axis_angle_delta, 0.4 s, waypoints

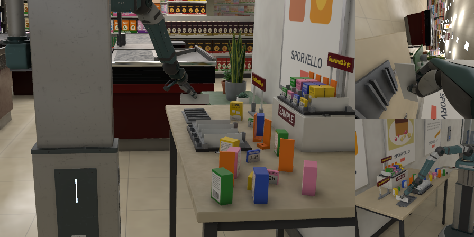R 623 -475 926, 5 -67 -74, 100 3 4, 0, tips 15 38 124, 21 53 126, 4 54 125. Base. Camera -1533 -199 1348, 97 -9 -24, -9 -100 1

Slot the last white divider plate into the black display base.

position: 2.1 -1.6 2.6; rotation: 0.35 0.68 -0.64 0.1; gripper: 0.0; thumb: 0.1 0.6 -0.2; index: 0.0 -0.5 -0.2; middle: 0.0 -0.1 -0.1
base: 0.0 0.0 0.0
